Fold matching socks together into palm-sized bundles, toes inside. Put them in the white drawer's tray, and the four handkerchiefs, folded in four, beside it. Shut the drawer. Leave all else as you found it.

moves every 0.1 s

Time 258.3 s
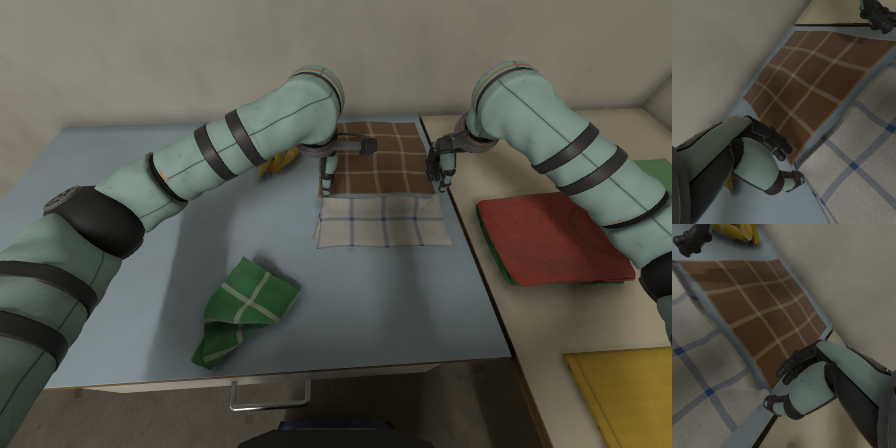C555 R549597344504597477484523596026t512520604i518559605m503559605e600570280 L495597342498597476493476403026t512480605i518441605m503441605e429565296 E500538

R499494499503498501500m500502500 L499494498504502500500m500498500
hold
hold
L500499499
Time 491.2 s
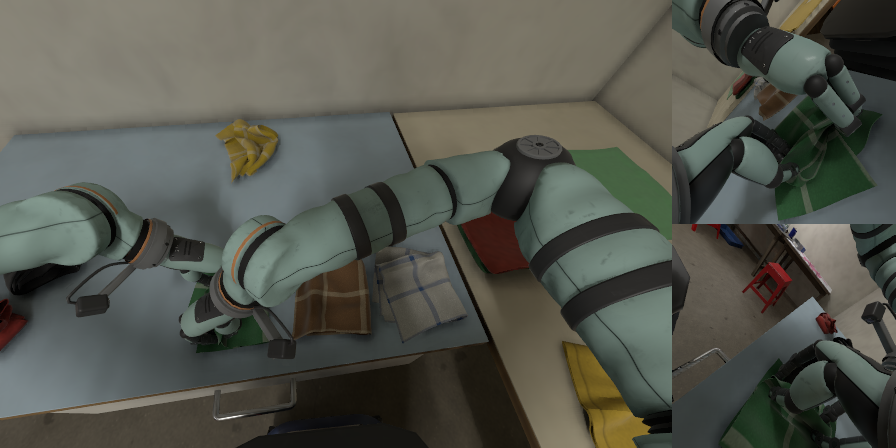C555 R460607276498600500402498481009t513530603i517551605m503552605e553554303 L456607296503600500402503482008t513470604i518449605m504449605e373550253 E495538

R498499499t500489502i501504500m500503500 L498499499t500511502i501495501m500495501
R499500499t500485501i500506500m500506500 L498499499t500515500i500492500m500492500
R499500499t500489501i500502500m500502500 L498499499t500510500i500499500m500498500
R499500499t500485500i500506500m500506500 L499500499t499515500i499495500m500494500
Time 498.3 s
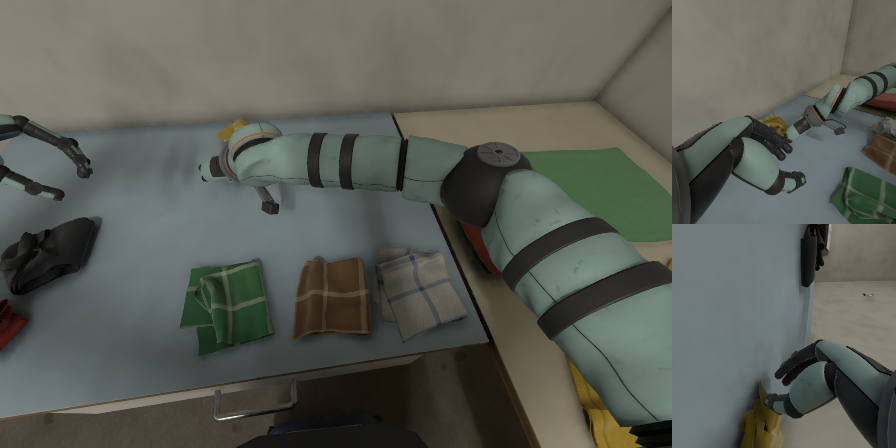C555 R449602352495573568400500493022t513522604i518556605m503557605e542555301 L420562310561577481470500405027t513481605i518441606m504441605e368525225 E495538

R500507509
R501507509
R501505508
R501503505
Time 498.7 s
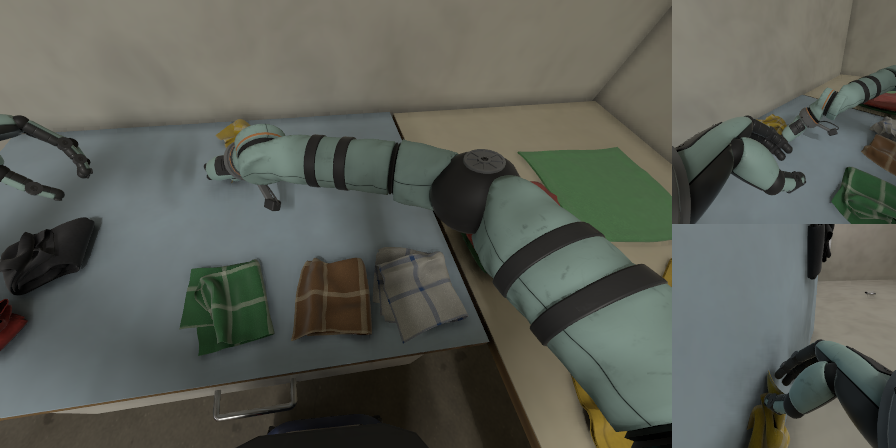C555 R448605356495573568400500493022t513522604i518556605m503557605e540557300 L420562309561577481470500405027t513481605i518441606m504441605e368525224 E495538

hold
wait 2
Rt500501500
Rt500506499i500496499m500498500
Rt500502500i500498500
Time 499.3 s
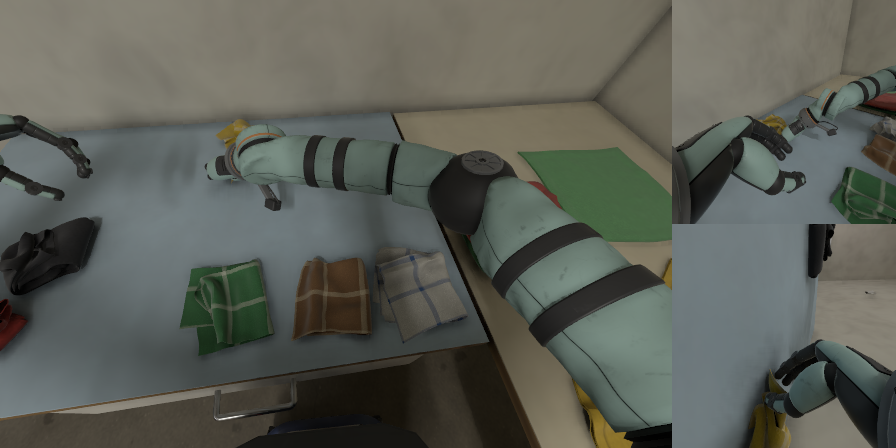C555 R449605357495573568400500493018t513525604i518555605m503556605e539557300 L420562309561577481470500405027t513481605i518441606m504441605e369525225 E495538

Rt500504499i500497499m500499500
Rt501510497i500494498m500497499
Rt500501500i500499500m500499500
Rt500505499i500497500m500498500
Rt499494502i500503502m500500501
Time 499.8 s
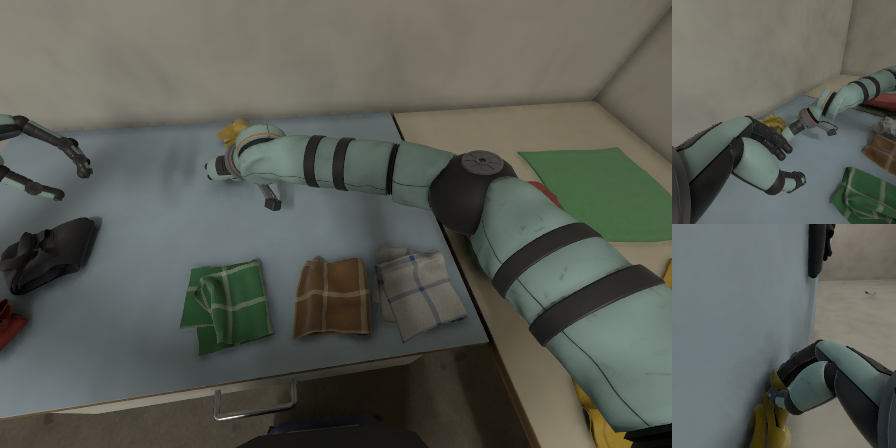C555 R449605357495573568400500493010t513530603i518551604m503554605e539557300 L420562309561577481470500405027t513481605i518441606m504441605e369525225 E495538

Rt500505499i500497499m500498499
Rt499497501i500501500m500499500
Rt500500501i500499500
R502498499t501506498i500495499m500497499
Rt500500501i500499501m500497501
Rt501507498i500497499m500498500
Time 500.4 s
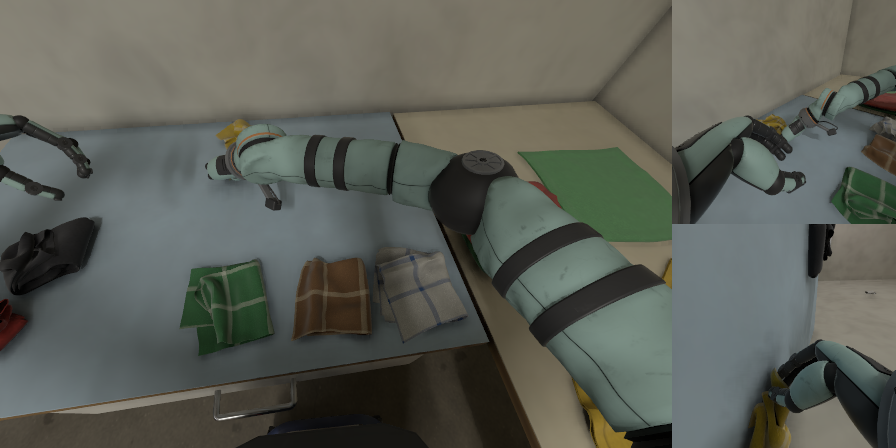C555 R449605357495573568400500493005t513532603i518548604m504551604e539557300 L420562309561577481470500405027t513481605i518441606m504441605e369525225 E495538

Rt499496501i500502501m500500501
Rm500499500
Rt500498501i500501501
Rt501509497i499494498m500497498
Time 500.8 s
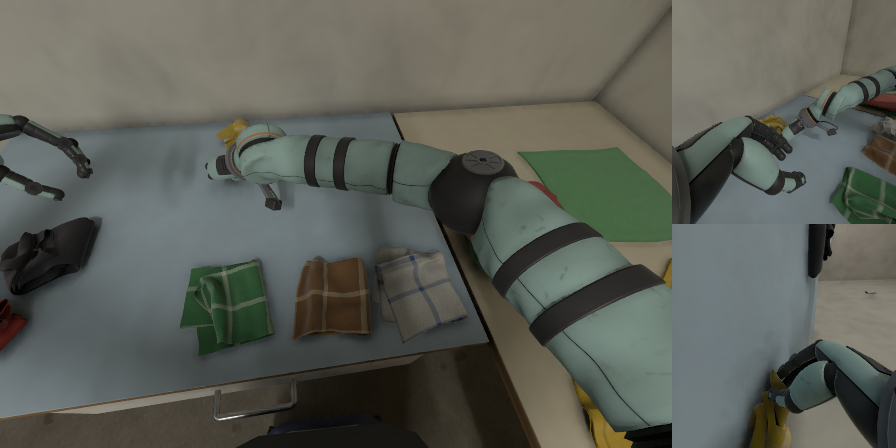C555 R449605357495573568400500493008t513530604i518550605m504550605e539557300 L420562309561577481470500405027t513481605i518441606m504441605e369525225 E495538

R502498498t502519493i499489495m500494497
Rt500499500i500499500m500499500
Rt500503499i500497499m500499500
Rt501509496i500491497m500498500
Rt503520490i499485493m500494497
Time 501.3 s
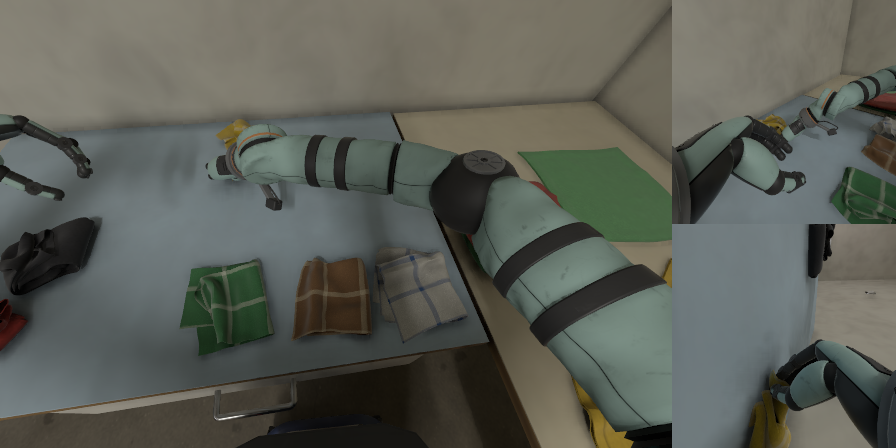C555 R449605357495573568400500493000t513536602i517546604m503547604e540557300 L420562309561577481470500405027t513481605i518441606m504441605e368525225 E495538

Rt504524487i499483491m500492496
Ri499483491
Rt505523487i501482491m501493497
Rt504523487
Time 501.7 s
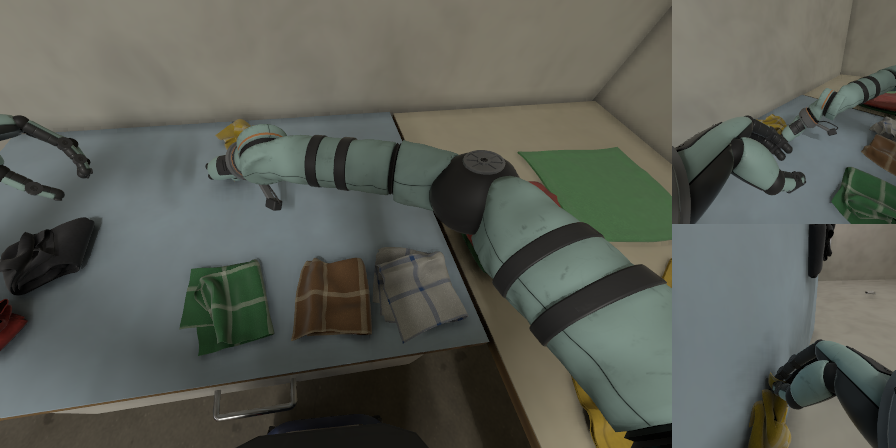C555 R449605357495573568400500493000t513539602i518544603m503543602e540557300 L420562309561577481470500405027t513481605i518441606m504441605e368525225 E495538

Rm501494498
Ri499483491
Rt504523486i499482491
R502494498499500500500m501494497
R502487496497500500500e498489501
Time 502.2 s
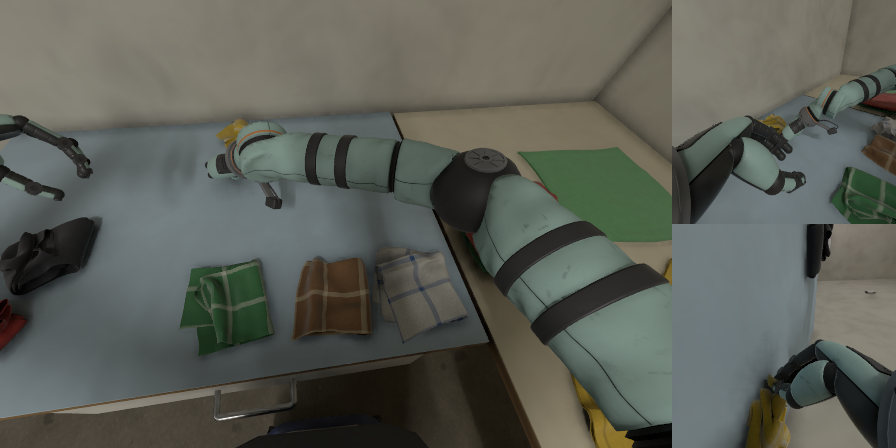C555 R449604356495574567400500493000t513539602i518544604m504543603e540556300 L420563309561577481470500405027t513481605i518441606m504441605e369525224 E495538

R502479495496500500500t504524486m500493497
R503474494496500499500
R503472493495500499500i498482491
R503470493495500500500
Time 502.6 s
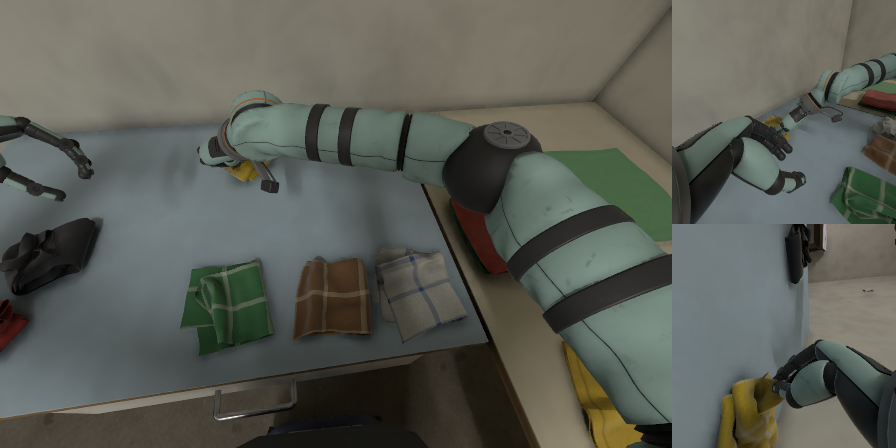C555 R450594354496579562400500493000t513539602i518544604m502541603e541549302 L420563310561577481470500405027t513481605i518441606m504441605e368525225 E495538

R504469493495500500500t504525486
R505469493494500499500i498481490m502494497
R506467491494500499500
R507466490494500500500t504525485
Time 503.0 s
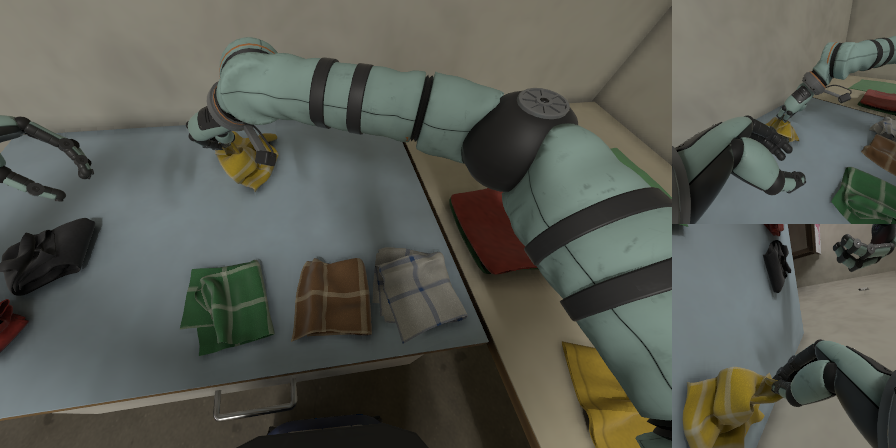C555 R451580351497584555400500493000t514539602i518544605m504542604e543541302 L420563310561577481470500405027t513481605i518441606m504441605e368525225 E495538

R507465490494500500500m500493496
R508465491494500500500t503525485i498479489
R508465490494500499500e502481498
R508465489494500499500e502479497
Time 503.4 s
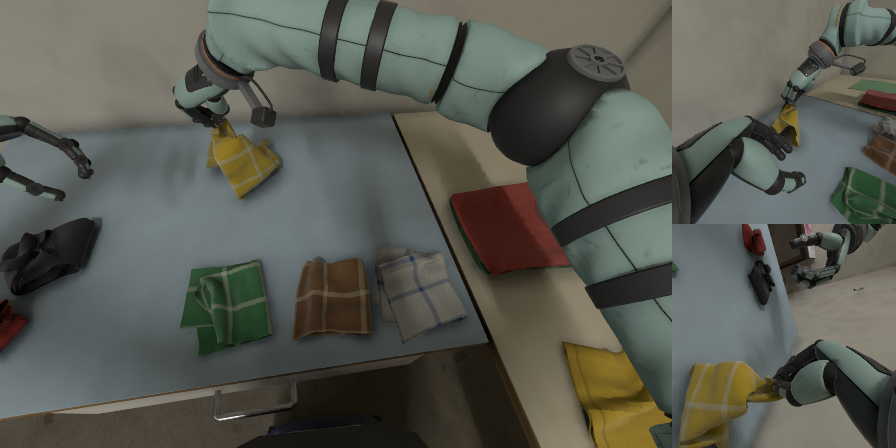C555 R454565347497588547400500493000t514539602i518544605m503541604e546532302 L420563310561577481470500405027t513481605i518441606m504441605e368525225 E495538

R508465488493500500500
R509466488493501500500
R509467487493500499500
R509466486492500499500
